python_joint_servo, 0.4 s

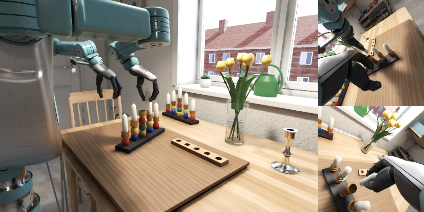R joints 96 3 -99 91 61 -106 130, 494 -19 215, 0 0 -100, 71 -70 0, 13, tips 15 33 124, 23 61 125, 6 61 125. L joints 88 59 -91 134 64 -53 27, 389 127 218, 1 0 -100, -57 82 0, 52, tips 15 -13 124, 24 -80 126, 6 -81 125. Torso joints 303. Base. Camera 19 -706 374, 60 77 -23, 79 -62 0
right.servo_j([1.683, 0.061, -1.719, 1.583, 1.071, -1.853, 2.271])
right.gripper.move(0.013)
right.move_thumb(0.015, 0.033, 0.124)
right.move_index(0.023, 0.061, 0.125)
right.move_middle(0.006, 0.061, 0.125)
left.servo_j([1.543, 1.026, -1.590, 2.346, 1.124, -0.923, 0.466])
left.gripper.move(0.052)
left.move_thumb(0.015, -0.013, 0.124)
left.move_index(0.024, -0.080, 0.126)
left.move_middle(0.006, -0.081, 0.125)
torso.move(0.303)
base.move(0.000, 0.000, 0.000)

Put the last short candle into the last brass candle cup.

right.servo_j([1.668, -0.058, -1.711, 1.466, 1.104, -1.899, 2.349])
right.gripper.move(0.000)
right.move_thumb(0.016, 0.044, 0.121)
right.move_index(0.022, 0.055, 0.123)
right.move_middle(0.006, 0.055, 0.123)
left.servo_j([1.550, 1.337, -1.569, 2.305, 1.389, -0.846, 0.095])
left.move_index(0.024, -0.080, 0.125)
left.move_middle(0.006, -0.080, 0.125)
